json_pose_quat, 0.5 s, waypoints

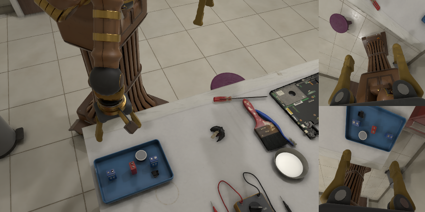R 342 -456 179, 0 -1 -100, -67 -74 0, 100. L 430 -22 324, 0 0 -100, 0 -100 0, 100. Camera 595 -742 792, -24 54 -81, 91 42 1
{"right": {"position": [0.342, -0.456, 0.179], "rotation": [0.002, 0.933, -0.360, 0.003], "gripper": 0.100}, "left": {"position": [0.430, -0.022, 0.324], "rotation": [0.002, -1.000, 0.000, 0.001], "gripper": 0.100}}

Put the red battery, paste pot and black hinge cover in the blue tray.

{"right": {"position": [0.336, -0.452, 0.184], "rotation": [0.001, 0.935, -0.355, -0.004]}, "left": {"rotation": [0.001, -1.000, 0.000, 0.000]}}
